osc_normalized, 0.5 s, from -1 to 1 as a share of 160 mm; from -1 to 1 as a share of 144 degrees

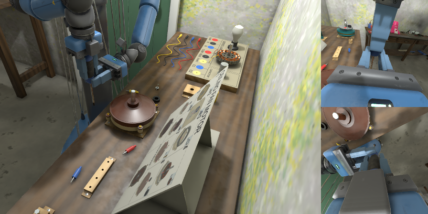R 349 -80 989, -1 0 -100, 50 -87 -1, 30. L 346 -75 956, 50 -87 -6, -87 -50 0, 26. Base. Camera 997 -141 1395, -68 34 -65, 39 92 8

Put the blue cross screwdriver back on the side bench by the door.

[-0.003, -0.002, -0.004, 0.000, 0.000, 0.000, -0.17, 0.005, -0.001, 0.003, 0.000, 0.000, 0.000, 1.00, 0.000, 0.000, 0.000]
